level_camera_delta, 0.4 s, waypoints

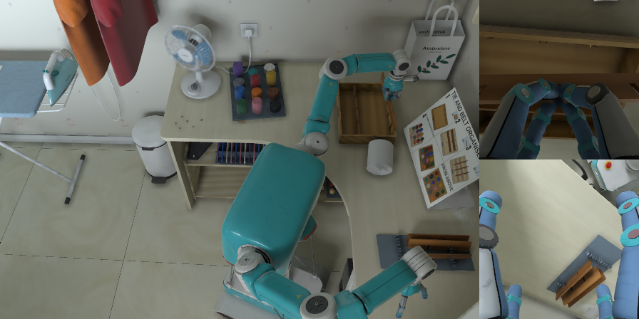R 390 1327 441, 0 100 0, 23 0 97, 126, tips 0 -73 123, 72 0 123, 0 72 123, -72 0 123. L 566 1459 1350, 0 100 0, 70 0 -71, 4, tips 0 8 122, 8 0 123, 0 -9 123, -9 0 123. Base. Camera 1621, -6 81 58, 100 7 0

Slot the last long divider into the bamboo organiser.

R500500500500500500500t500500500m500500500r500500500 L499535528500508501496t499478484i469500473m498532472r534500471 B499500500
